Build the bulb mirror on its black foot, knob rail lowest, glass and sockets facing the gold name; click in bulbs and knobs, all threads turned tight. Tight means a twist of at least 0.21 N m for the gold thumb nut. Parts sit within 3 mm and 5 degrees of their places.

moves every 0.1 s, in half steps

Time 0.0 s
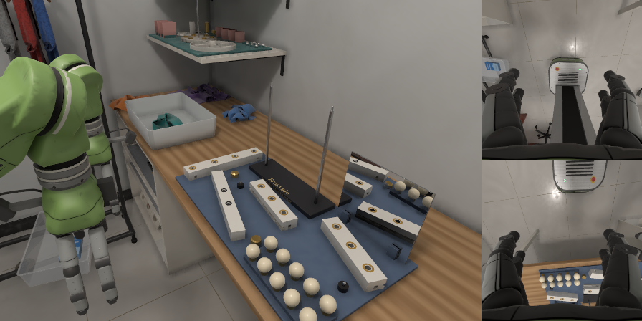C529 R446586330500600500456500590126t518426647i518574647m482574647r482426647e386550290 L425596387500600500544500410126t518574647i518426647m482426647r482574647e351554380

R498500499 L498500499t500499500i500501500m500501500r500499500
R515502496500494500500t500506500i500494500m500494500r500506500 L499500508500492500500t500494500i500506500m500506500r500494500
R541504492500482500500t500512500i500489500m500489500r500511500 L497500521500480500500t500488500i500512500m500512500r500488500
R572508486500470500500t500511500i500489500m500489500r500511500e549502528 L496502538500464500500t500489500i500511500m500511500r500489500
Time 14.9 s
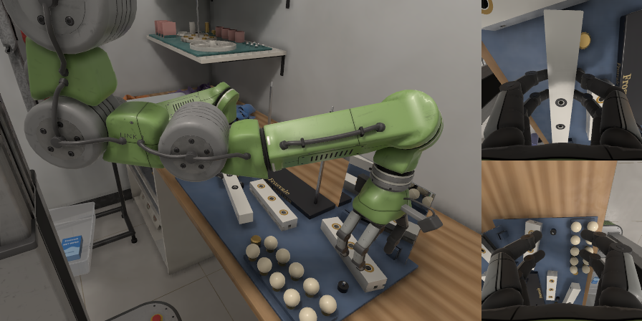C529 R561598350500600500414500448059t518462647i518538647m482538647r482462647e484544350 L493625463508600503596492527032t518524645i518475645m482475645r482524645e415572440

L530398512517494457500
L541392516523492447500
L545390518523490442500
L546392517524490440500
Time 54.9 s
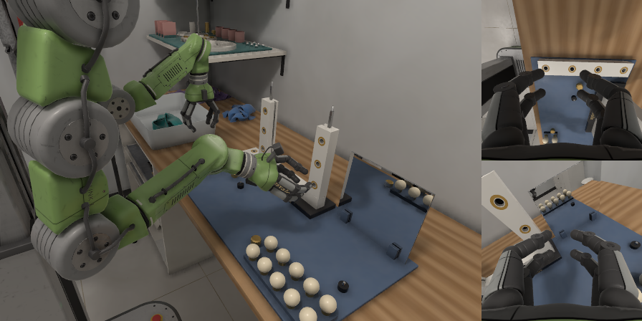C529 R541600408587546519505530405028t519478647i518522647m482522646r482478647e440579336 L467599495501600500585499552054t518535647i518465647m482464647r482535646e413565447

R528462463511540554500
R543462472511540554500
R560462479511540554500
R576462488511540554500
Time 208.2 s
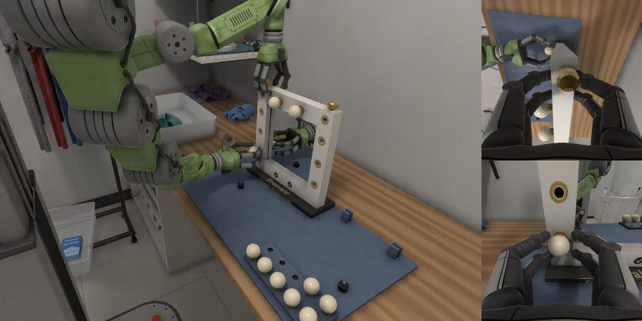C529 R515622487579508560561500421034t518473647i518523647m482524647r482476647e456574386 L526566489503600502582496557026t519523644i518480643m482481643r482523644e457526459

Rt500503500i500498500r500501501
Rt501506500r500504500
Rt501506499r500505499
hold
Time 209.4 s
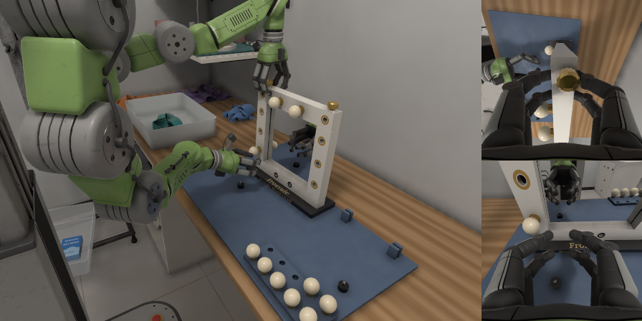C529 R513621464573542554559501419024t518480646i518520647m482520647r482480646e453576358 L526566489503600502582496557026t519523644i518481643m482481643r482523644e457526459

R536502396462504555500
R536502396461502556500
R536502396461502556500
R536504394460504555500
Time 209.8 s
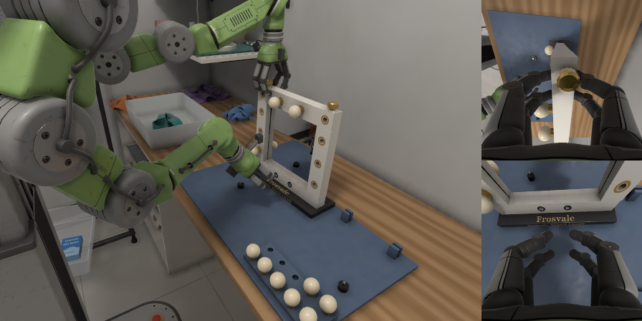C529 R520621441549579537557503418024t518480646i518520647m482520647r482480646e452569351 L526566489503600502582496557026t519523644i518481643m482481643r482523644e457526459

R539506394460504555500
R539506394459504557500
R539506394459504557500
R540506392460506555500
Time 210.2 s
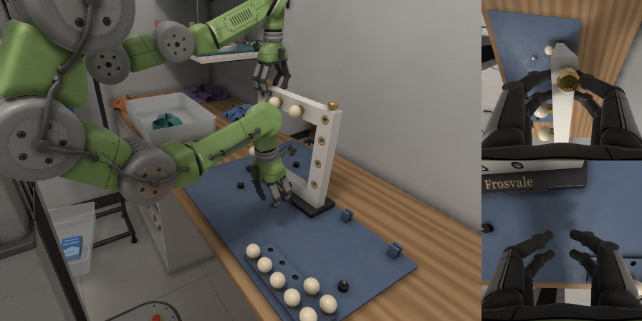C529 R526622417513599511555502417024t518480646i518520647m482520647r482480646e461562360 L526566489503600502582496557026t519523644i518480643m482481643r482523644e457526459

R540506387460506555500
R541506383466504548500
R541504378472504537500
R538506375481502521500
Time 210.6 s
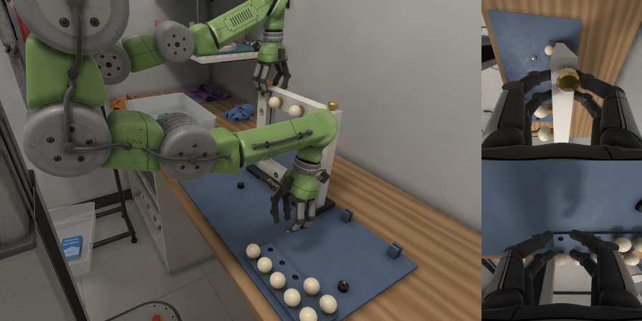C529 R534622392479597489553502415024t518480646i518520647m482520647r482479646e479553365 L526566489503600502582496557026t519523644i518480643m482481643r482523644e457526459

R538504375491502508500
R537506374494502503500
R534508382
R526518413
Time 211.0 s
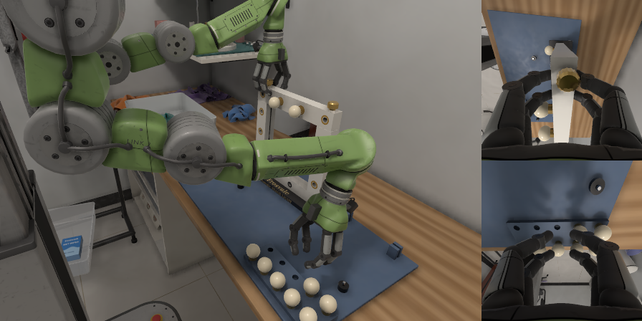C529 R542623366476596486552501415024t518480646i518520647m482520647r482479646e483551358 L526566489503600502582496557026t519523644i518480643m482481643r482523644e457526459

R515528449
R507522476
hold
hold
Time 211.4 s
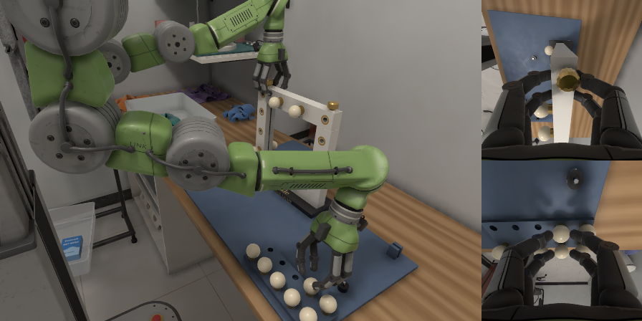C529 R543627359475596485552500414024t518480646i518520647m482521647r482479646e485552356 L526566489503600502582496557026t519523644i518480643m482481643r482523644e457526459

hold
hold
R499520502
R497536501
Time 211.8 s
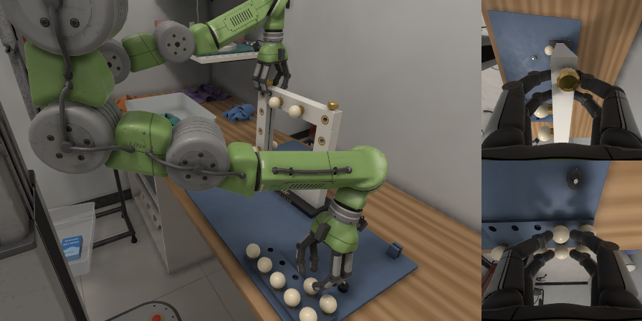C529 R543628359475596485552500414024t518480646i518520647m482521647r482479646e485553356 L526566489503600502582496557026t519523644i518480643m482481643r482523644e457526459

R498538499
R500528500
R500516500
R501506503
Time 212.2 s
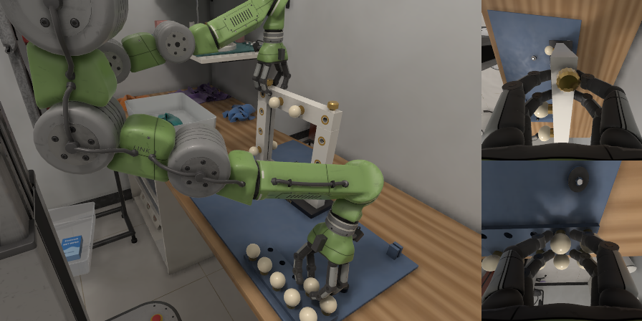C529 R543634358475596485552500414024t518480646i518520647m482521647r482479646e485556356 L526566489503600502582496557026t519523644i518480643m482481643r482523644e457526459

hold
Rt500502500i500497500m500497500r500503500
Rt500508500i500495500m500495500r500508500
Rt500507500i500494500m500495500r500505500
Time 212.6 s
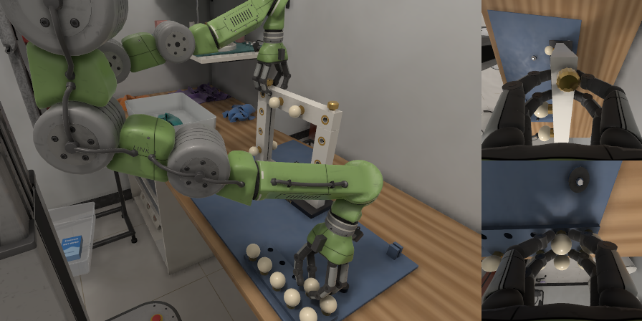C529 R543634358475596485552500414016t518485646i518517647m482517647r482484647e485556356 L526566489503600502582496557026t519523644i518480643m482481643r482523644e457526459

Ri500494500m500495500r500505500
Rt500499500i500494500m500495500r500505500
Rt500515493i500478490m500478490r500522490
Rt500531482i500460472m500460473r500541472
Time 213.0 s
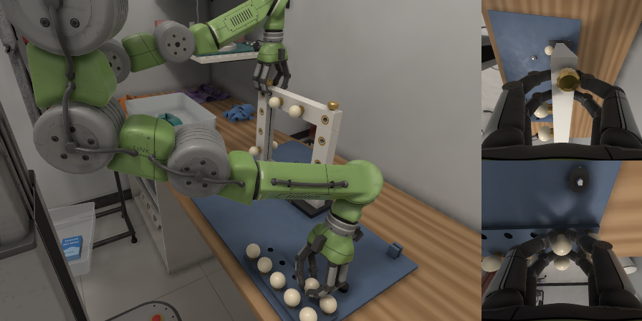C529 R543634358475596485552500414008t518488646i518512646m482512646r482488646e485556356 L526566489503600502582496557026t519523644i518480643m482481643r482523644e457526459

Rt500533479i500458468m500457468r500543467
Rt500527484i500463474m500463475r500538474
Rt498524485i500460470m500462472r500540471
Rt497519487i500462472m500466474r500539472
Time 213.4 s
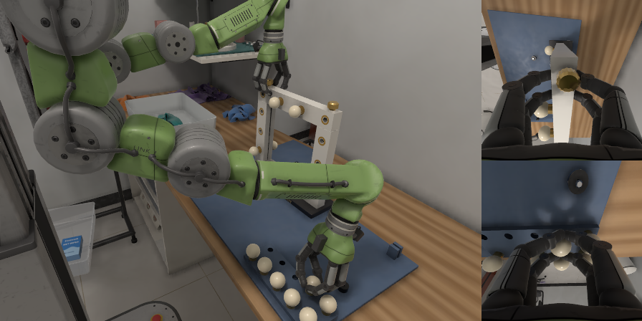C529 R543634358476596485552500414000t521499641i518508644m482506643r482491644e485556356 L526566489503600502582496557026t519523644i518480643m482481643r482523644e457526459

Rt497517489i500463474m500467476r500538474
Rt497519487i500461471m500465473r500540471
R499498502t497521485i500459468m500463470r500542468
R499476502t497520485i500460469m500464471r500541469
R498452503t497520486i500461470m500465472r500540470
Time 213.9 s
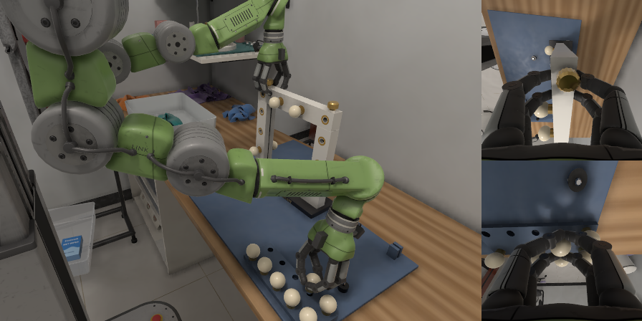C529 R543631358476596485552500414000t522499641i518508644m482503642r482493643e484555356 L526566489503600502582496557026t519523644i518480643m482481643r482523644e457526459

R495440518t497519487i500461471m500466474r500540471
R489444540i500462472m500469476r500537473
R478460575t496518488i500463473m500470477r500536474
R469474604
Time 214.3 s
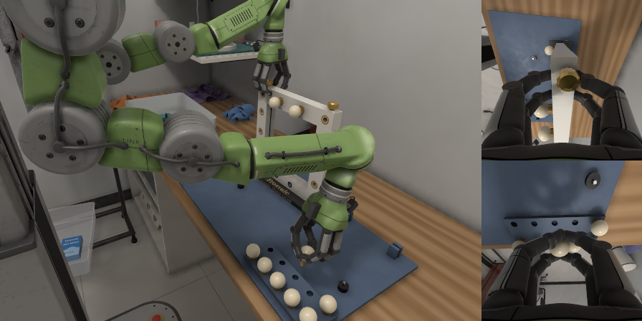C529 R539620370476596485552499415000t522499641i518508644m482503642r482493643e481550358 L526566489503600502582496557026t519523644i518481643m482481643r482523644e457526459

R463482619500500500500t496517488i500464474m500471478r500535475
R462484621504500497500t496517489m500471479
R462484621509500489500i500465475
R460484620515498477500t496519489i500463474m500469478r500536475
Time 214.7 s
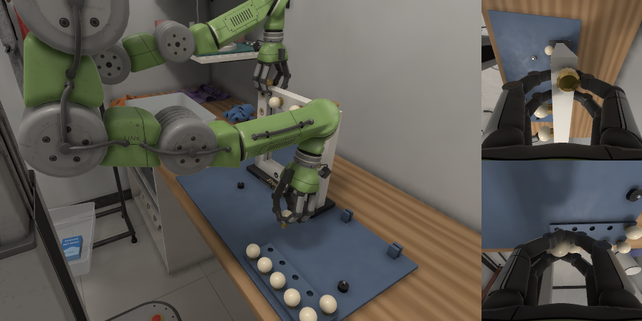C529 R531616396482598488552499415000t522499641i518508644m482503642r482493643e477551365 L527566489503600502582496557026t519523644i518480643m482481643r482523644e457526459

R458484619524498465500
R457484618532498456500
R457484618536498449500t496516490i500465477m500472481r500534478
R457484618537498447500t496513492i500469481m500477485r500529482
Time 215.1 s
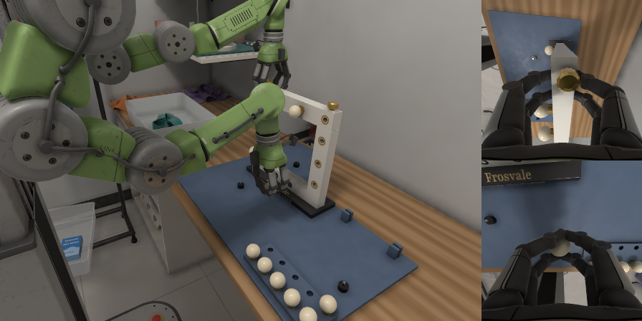C529 R522612421517598509554499416000t522499642i518509645m482503642r482493644e462559361 L526566489503600502582496557026t519523644i518481643m482481643r482523644e457526459

R458484619538498448500t496510495i500474485m500481489r500525486
R458486619539498446500t496507496i500477488m500484491r500522488
R459488617539498446500t496505497i500480490m500487493r500519490
R458488619539498446500t496503498i500483492m500490495r500516492
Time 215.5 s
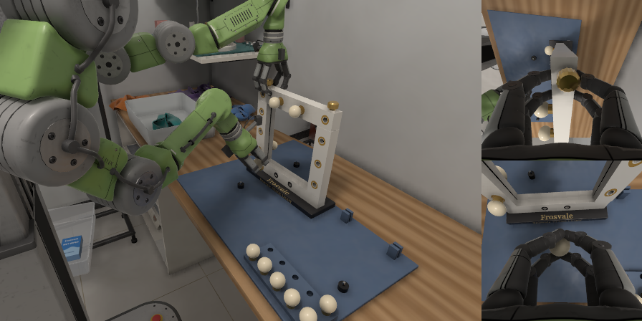C529 R514609447552579533554500416000t522498642i518509645m482503643r482492644e453567355 L526566489503600502582496557026t519523644i518481643m482481643r482523644e457526459

R459486622538496445500t496502499i500486493m500492496r500513494
R459488622538496445500t496501500i500487494m500493497
R460490620537496447500m500494497r500512495
R464490613534494452500i500488495
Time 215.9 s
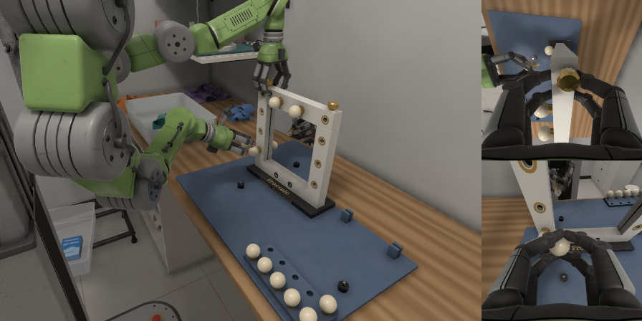C529 R506605472576542550556499417000t522498643i518509645m482504643r482492645e453572363 L526566489503600502582496557026t519523644i518481643m482481643r482523644e457526459

R488492587523494467500t496500500i500489496m500496498r500510496
R512498557513496485500t496499500i500491496m500498498r500508496
R517500528506498494500t496498501i500493497m500500499r500506497
Rt496497501i500495497m500501500r500505498
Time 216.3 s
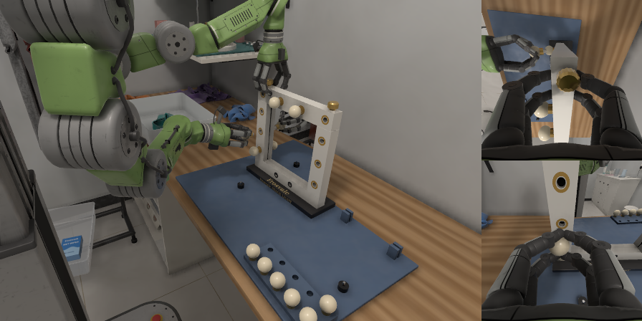C529 R507603483579529554557500418000t522497643i518509645m482504643r482491645e453573373 L526566489503600502582496557026t519523644i518480643m482481643r482523644e457526459

Rt496498501i500494497m500500501r500506498
hold
R503502502t496499501i500492497m500497499r500508497
hold
Rt496500501
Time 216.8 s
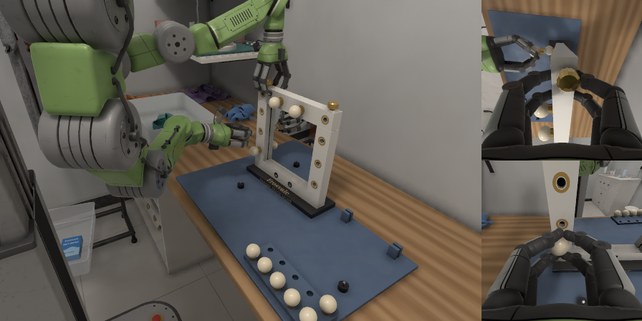C529 R507604483579529555557500418000t522496643i518509645m482504644r482491645e453573373 L526566489503600502582496557026t519523644i518481643m482481643r482523644e457526459

Rt496499501i500494498m500499500r500507498
R503502502501502498500t496497502i500497499m500502501r500504499
R511504504505508491500r500503499
R518504508510512483500t496496502i500497499m500502501
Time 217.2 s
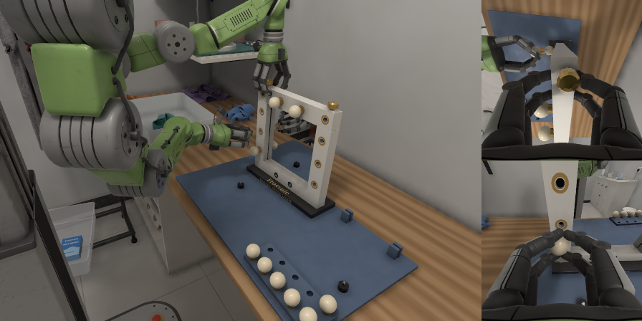C529 R508604483581526553555499417000t522496644i518509646m482505644r482491646e453573374 L526566489503600502582496557026t519523644i518481643m482481643r482523644e457526459

R523504513514514480500i500498499m500503501r500502499
R522504514512512484500t496496502m500503501
R520502514506508490500i500499500m500503501r500502500
R519500511r500504499
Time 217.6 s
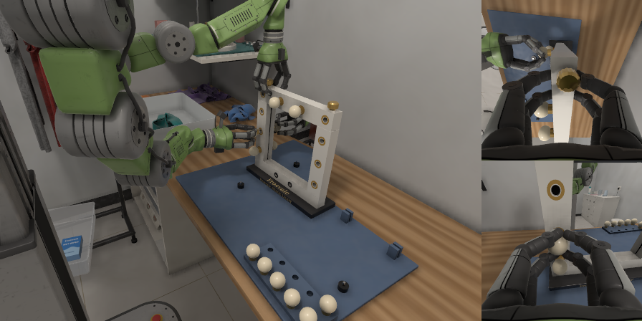C529 R512604485587512547548499412000t522495645i518509646m482508645r482488647e453573383 L526566489503600502582496557026t519523644i518481643m482481643r482523644e457526459

R515500506t496496502r500503499
Rt496496502r500503499
hold
Rr500502500
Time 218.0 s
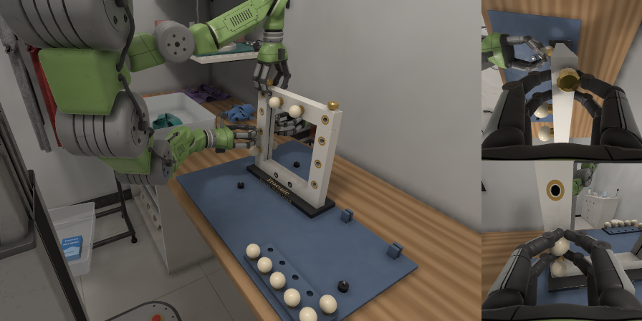C529 R513604485587511548548499412000t522497644i518510647m482509646r482490646e453573383 L526566489503600502582496556026t519523644i518481643m482481643r482523644e457526459

hold
R510500506
R509500505
R507500504
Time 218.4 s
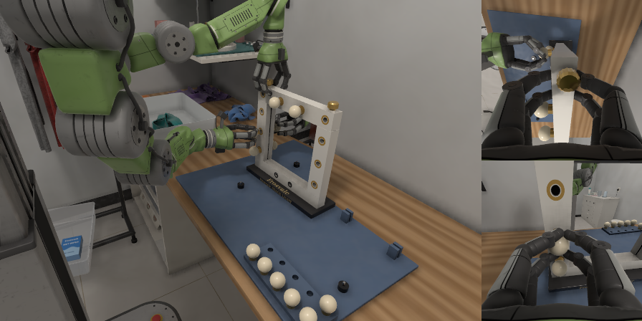C529 R512604485587511548548499412000t522496644i518510647m482509646r482489646e453573383 L526566489503600502582496556026t519523644i518481643m482481643r482523644e457526459

hold
R507500504
R506498501
hold
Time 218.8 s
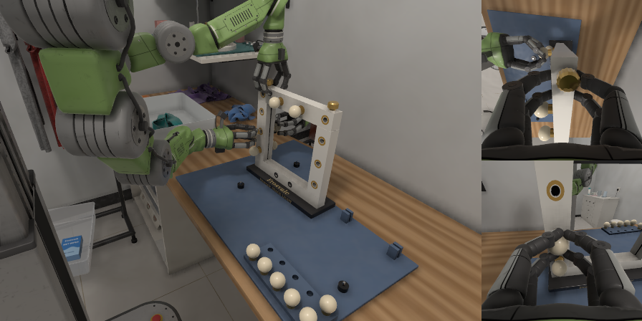C529 R512604485587511547548499412000t522496644i518510647m482509646r482489647e453573383 L526566489503600502582496556026t519523644i518481643m482481643r482523644e457526459

R504500500t496495501
R503500499
R504500500
R503504499
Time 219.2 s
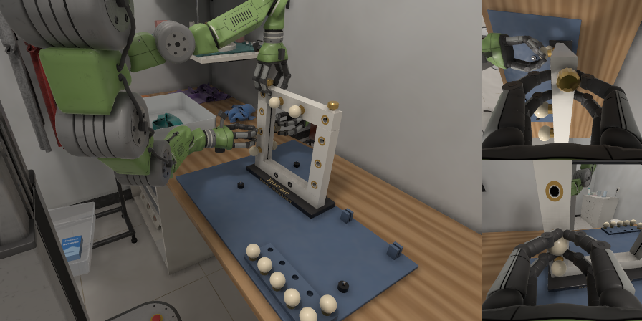C529 R512603485587511547548499412000t522495644i518509646m482509646r482486648e453573382 L526566489503600502582496557026t519523644i518481643m482481643r482523644e457526459

R502506501
R503506504
R504504505
R507502504
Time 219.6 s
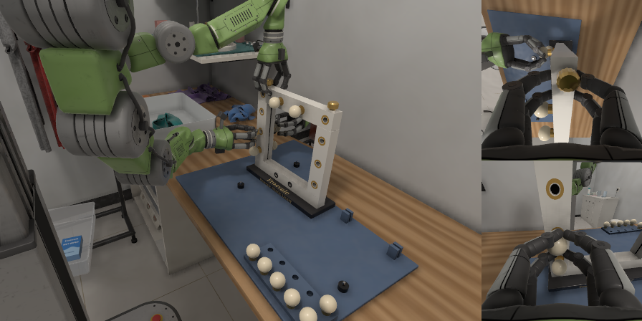C529 R512604485587511547548499412000t522496643i518509646m482509646r482486648e453573383 L526566489503600502582496556026t519523644i518481643m482481643r482523644e457526459

hold
R506500501t497495503
Rt497496503i500498499m500499500r500507498
R501502503
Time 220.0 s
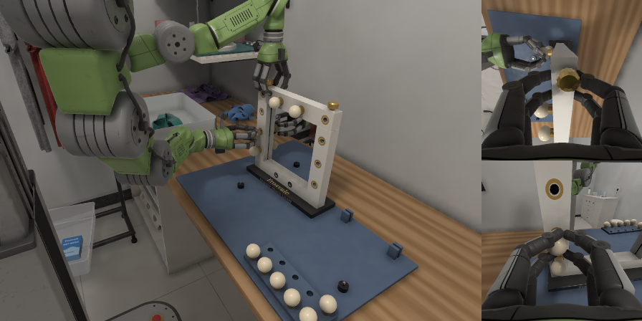C529 R512604485587511547548499412000t522496644i518509646m482509646r482485648e453573382 L526566489503600502582496556026t519523644i518481643m482481643r482523644e457526459

R503502504t497495502i500499499
R503500504r500507498
R500500504
Ri500499500r500506497
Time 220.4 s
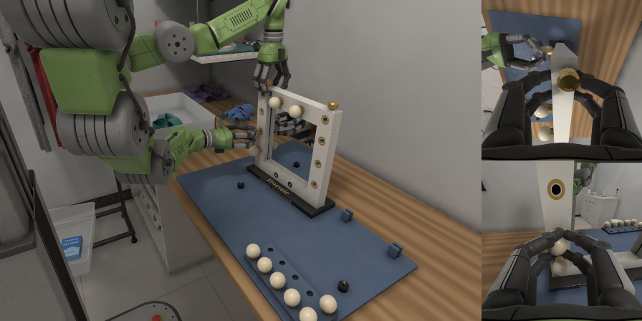C529 R512604485587511547548499412000t522496644i518509646m482508646r482485649e453573383 L526566489503600502582496557026t519523644i518481643m482481643r482523644e457526459

R505502503m500501500
R508502502
Rr500506498
hold
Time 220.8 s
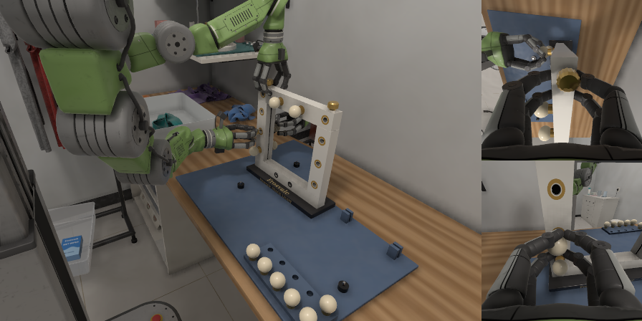C529 R512604485587511547548499412000t522496643i518510646m482509646r482485648e453573383 L526566489503600502582496556026t519523644i518481643m482481643r482523644e457526459

R505500503
R503498502
R503498502
R502498501i500499500
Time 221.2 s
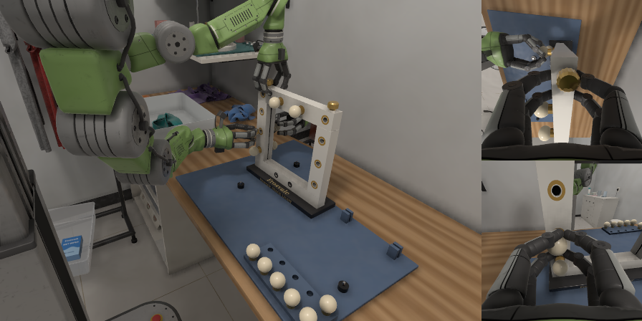C529 R512604485587511547548499412000t522496644i518510646m482509646r482485648e453573383 L526566489503600502582496557026t519523644i518481643m482481643r482523644e457526459

R501498498
R504498500
R505502503
R507502504
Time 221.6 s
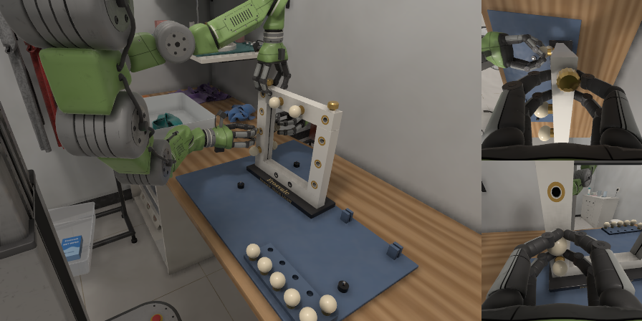C529 R512603485587511547548499412000t522496644i518510647m482509646r482484648e453573383 L526566489503600502582496556026t519523644i518481643m482481643r482523644e457526459

R507502504
hold
R506502501
R505502498
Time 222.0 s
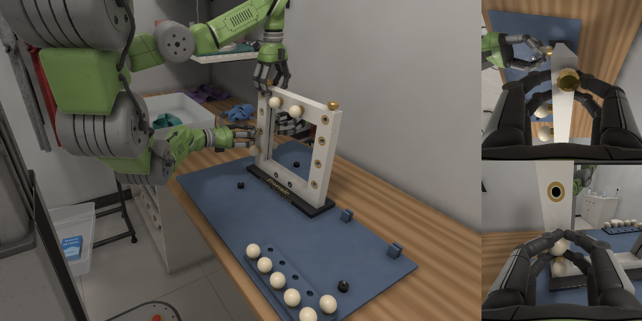C529 R512603485587511547548499412000t522496644i518510647m482509646r482484648e453573383 L526566489503600502582496556026t519523644i518481643m482481643r482523644e457526459

hold
R504502497
R505502496
R506502501
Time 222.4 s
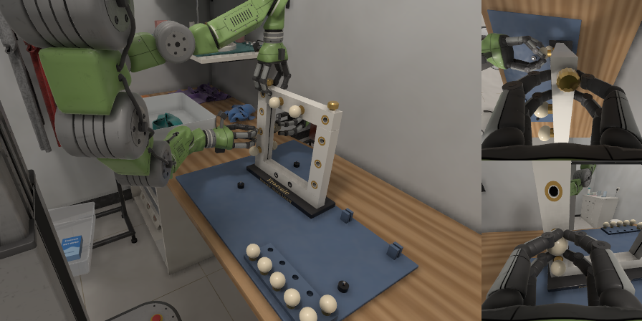C529 R512603484587511547548499412000t522496644i518510647m482509646r482484648e453573382 L527566489503600502582496557026t519523644i518481643m482481643r482523644e457526459

hold
R506500506
hold
hold
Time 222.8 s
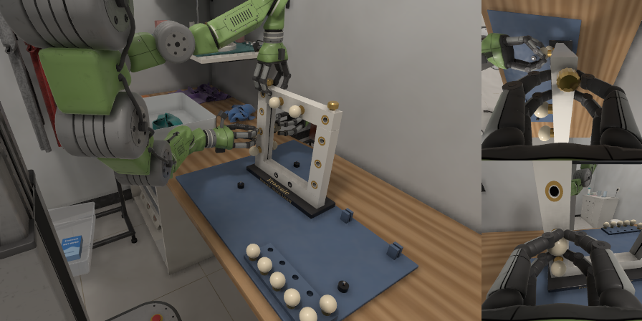C529 R513603485587511547548499412000t522496643i518510647m482509646r482485648e453573382 L526566489503600502582496556026t519523644i518481643m482481643r482523644e457526459

hold
R506500506
R508500507
hold
R509502505
R509502505500502500500
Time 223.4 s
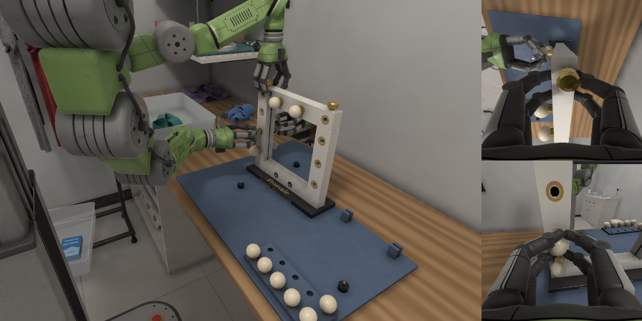C529 R513603485587511547548499412000t521497643i518510647m482509646r482485648e453573383 L526566489503600502582496556026t519523644i518481643m482481643r482523644e457526459

R509500505501504498500
R510500506
R510500506501502498500
R512500507501502498500
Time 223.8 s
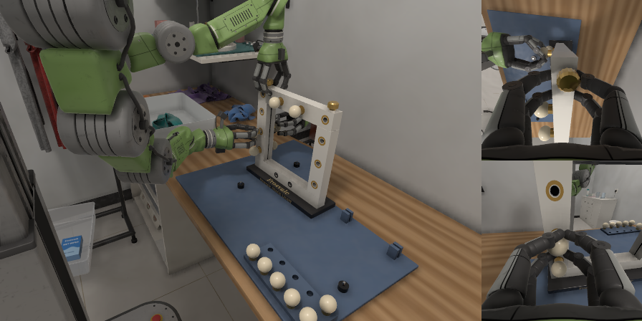C529 R513604485588510546546499411000t521497643i518510647m482509646r482485648e453573384 L526566489503600502582496556026t519523644i518481643m482481643r482523644e457526459

R512498507504504497500
hold
R509498505i500497499m500498500r500508498
Rt497494503
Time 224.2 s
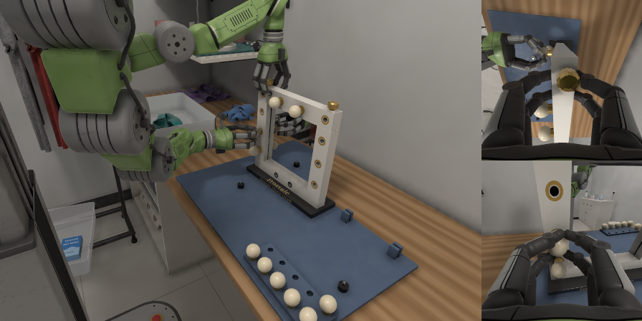C529 R513604485589508545545499411000t521497643i518510647m482509646r482485648e453572385 L527566489503600502582496556026t519523644i518481643m482481643r482523644e457526459

hold
Rr500507498
Rt497495504m500500499r500508498
R507498504
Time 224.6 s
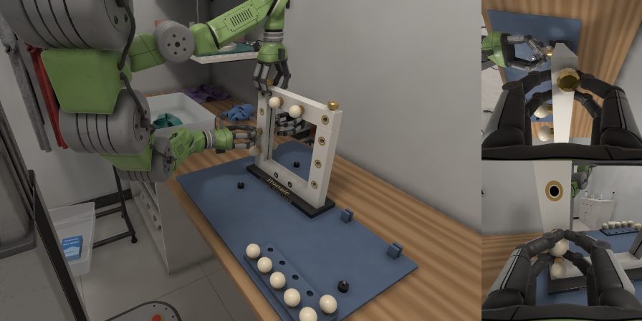C529 R513604485589508545545500411000t521498643i518510647m482508646r482485648e453572385 L527566489503600502582496556026t519523644i518481643m482481643r482523644e457526459

Rm500501500r500507498
Ri500498499
hold
hold
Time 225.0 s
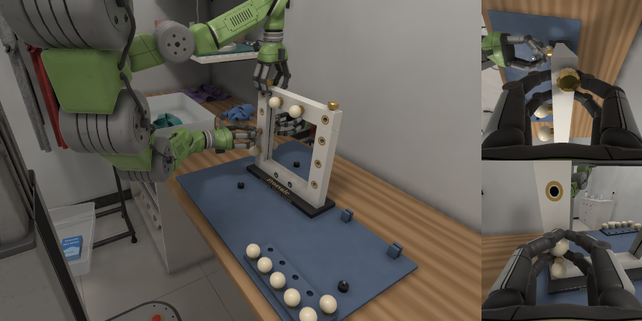C529 R513604485589508545545500411000t521498644i518511647m482509646r482485648e453572385 L527566489503600502582496556026t519523644i518481643m482481643r482523644e457526459

Rt497492503i500498499r500506498
Rt497494503i500497499r500507498
Rt497492503i500498499r500506498
R508498502
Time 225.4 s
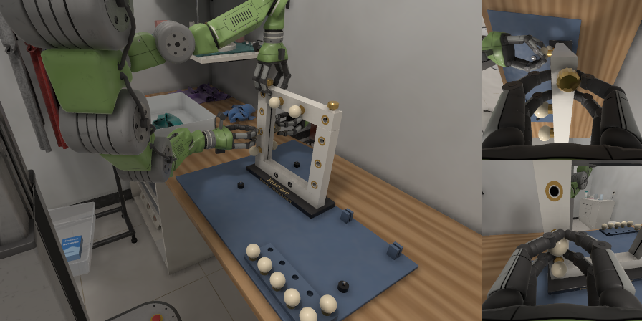C529 R513604485589508545545500411000t521498643i518511647m482509646r482485648e453572385 L527566489503600502582496556026t519523644i518481643m482481643r482523644e457526459

hold
R507498504
R505500503
hold
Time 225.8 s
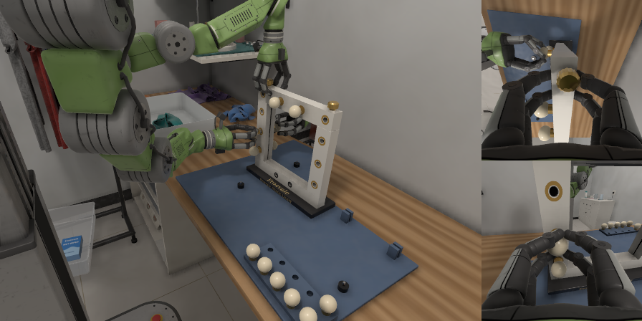C529 R513604485589508545545500411000t521497644i518510647m482509646r482484648e453572385 L527566489503600502582496556026t519523644i518481643m482481643r482523644e457526459

R503500502
R500500504
hold
hold
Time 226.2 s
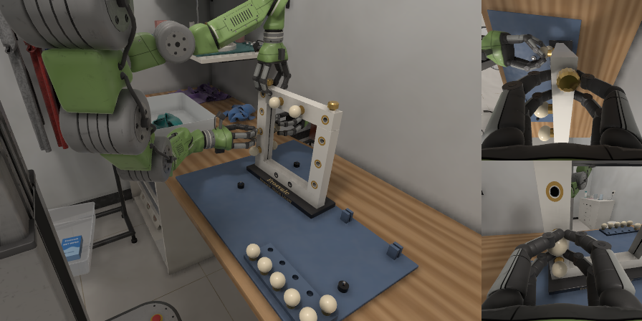C529 R512604485589508545545500411000t521497644i518510647m482509646r482484648e453572385 L527566489503600502582496556026t519523644i518481643m482481643r482523644e457526459

R501500498
R503498499
R505500503
R506502506
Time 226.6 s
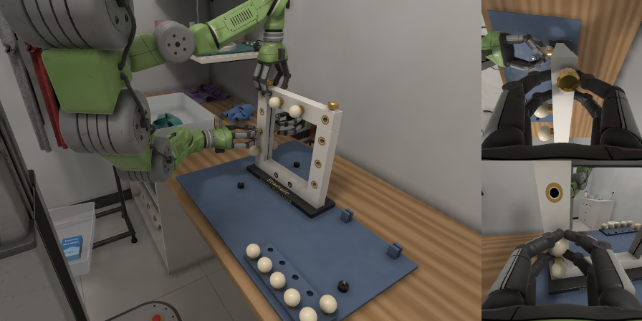C529 R512603485589508545545500411000t521497643i518510647m482509646r482483649e453572385 L527566489503600502582496556026t519523644i518481643m482481643r482523644e457526459

R507502504
R507502504
R505502503
R505502498
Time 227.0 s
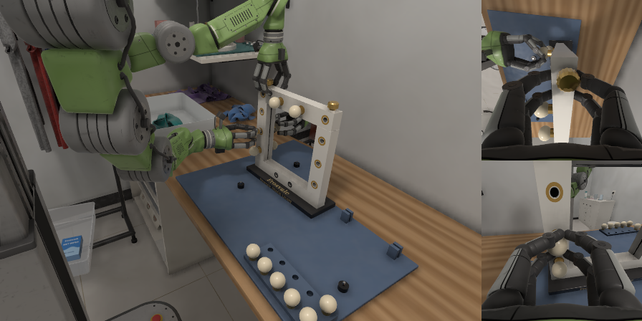C529 R512603485589508545545500411000t521497643i518510647m482509646r482483649e453572385 L527566489503600502582496556026t519523644i518481643m482481643r482523644e457526459

hold
R504502500
R503504499
R504504500
